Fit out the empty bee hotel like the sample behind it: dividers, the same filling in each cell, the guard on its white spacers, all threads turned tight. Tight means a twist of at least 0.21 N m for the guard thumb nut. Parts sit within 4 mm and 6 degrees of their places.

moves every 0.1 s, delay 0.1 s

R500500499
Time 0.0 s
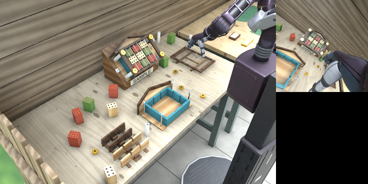C542 R568681524500600500443500582080t513490603i518589604m503590605r489590602l476588586e635611540

hold
Ri501500500r500491501l500498501
R499500500m501500500r500464495l502480506
Ri502500500m502500500r502446473l505455497
Rr502455456l506448474
Rl504465460
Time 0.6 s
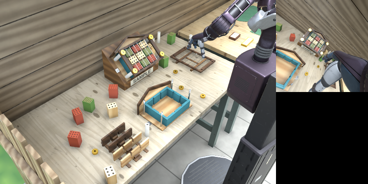C542 R568681524500600500443500582080t513490603i519589604m504590605r489555597l478567591e635611540

Rr501496480
Rl500499487
Rr500500498l501500498
Rr500501496l500501498 B499503501
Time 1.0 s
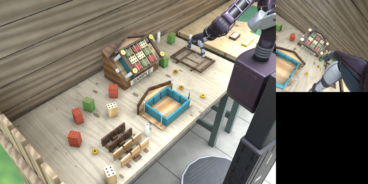C542 R568681524500600500443500582080t513489603i520589604m505590605r492533559l482532553e635611540

Rr500500498l501500498 B496509503
Rr500500498 B492519506
Rr500500499l500500499 B488529509
B484538511
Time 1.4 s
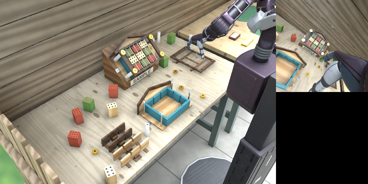C542 R566681521500600499442500582080t513489603i520589604m505590605r492533557l483532551e632611536

B480545514
B477551516
B475556517
B474560518
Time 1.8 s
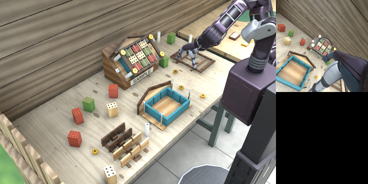C542 R553681500500600500439500579080t513489603i520589604m505590605r492534556l482533550e619611518

B473563520
B472563520
B472563519
B473561519
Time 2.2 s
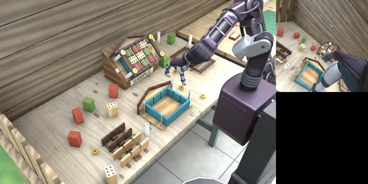C542 R537681471500600500434500575080t513489603i520589604m505590605r492534556l482533550e602611493

B475556518
B478550516
B481545514
B484537511
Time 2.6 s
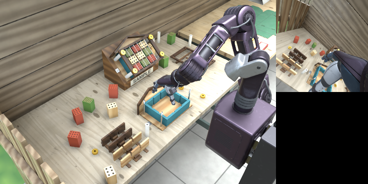C542 R523681442500600500431500572080t513489603i520589604m505590605r492534556l482533550e587611469

B488528509
B492519506
B496509503
hold
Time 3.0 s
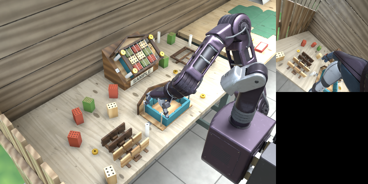C542 R517681428500600500429500570080t513489603i520589604m505590605r492534556l482533550e580611456

hold
hold
hold
hold
